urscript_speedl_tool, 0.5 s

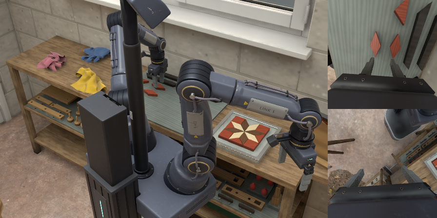R 365 872 836, -1 100 0, -29 0 96, 110. L -55 1095 1700, 0 100 0, 56 0 83, 47. Base. Camera 1174, -2 60 80, 100 3 0

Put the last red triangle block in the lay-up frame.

speedl(in_tool([0.001, 0.001, -0.001, 0.00, 0.00, 0.00]), a=5) # right
rq_move(0) # right
speedl(in_tool([0.240, 0.066, 0.017, 0.01, -0.01, -0.02]), a=5) # left
rq_move(147) # left
set_base([0.000, 0.000, 0.000])
